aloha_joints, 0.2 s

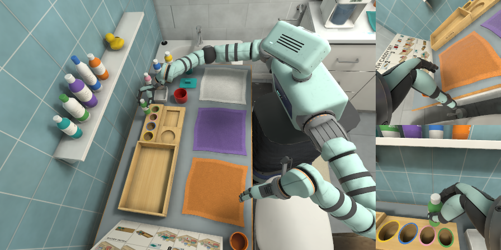R joints 87 45 -39 75 62 -76 113, 787 -137 921, 38 56 -73, 83 -56 1, 28, tips 13 17 104, 17 57 105, 4 58 105. L joints -11 86 61 133 119 -102 70, 415 377 942, 0 0 -100, -100 0 0, 81, tips 13 10 103, 18 -89 104, 3 -89 105. Torso joints 99. Base. Camera 588 478 1693, 1 -50 -86, -98 18 -11
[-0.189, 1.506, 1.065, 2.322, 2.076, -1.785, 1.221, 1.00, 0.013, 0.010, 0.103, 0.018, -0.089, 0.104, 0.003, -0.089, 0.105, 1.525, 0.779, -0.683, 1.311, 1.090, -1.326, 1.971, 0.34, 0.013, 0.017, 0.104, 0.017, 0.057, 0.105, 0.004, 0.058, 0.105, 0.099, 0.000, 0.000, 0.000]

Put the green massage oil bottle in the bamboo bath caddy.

[-0.189, 1.506, 1.065, 2.322, 2.076, -1.785, 1.222, 1.00, 0.013, 0.010, 0.103, 0.018, -0.089, 0.104, 0.003, -0.089, 0.105, 1.465, 0.852, -0.658, 1.452, 1.124, -1.378, 2.027, 0.16, 0.014, 0.031, 0.101, 0.018, 0.049, 0.103, 0.004, 0.052, 0.103, 0.100, 0.000, 0.000, 0.000]
